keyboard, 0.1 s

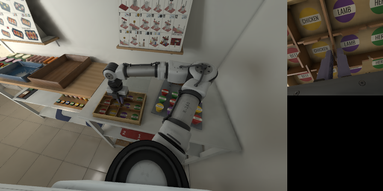R -145 484 371, 0 100 0, 98 0 -19, 10. Base. Camera 534, 0 76 65, 100 0 0

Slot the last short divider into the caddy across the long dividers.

> r4 z8
